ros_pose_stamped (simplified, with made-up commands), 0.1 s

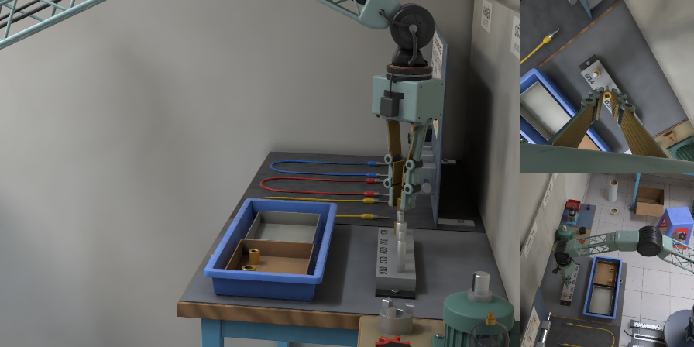R 1059 16 129, 0 0 -100, 72 -70 0, 18. Camera 974 -1686 609, -11 96 -25, 99 12 1
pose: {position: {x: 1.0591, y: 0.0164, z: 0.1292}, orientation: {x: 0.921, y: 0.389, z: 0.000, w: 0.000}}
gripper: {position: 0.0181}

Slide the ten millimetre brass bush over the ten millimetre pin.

pose: {position: {x: 1.0591, y: 0.0164, z: 0.1242}, orientation: {x: 0.922, y: 0.388, z: 0.001, w: 0.000}}
gripper: {position: 0.0002}
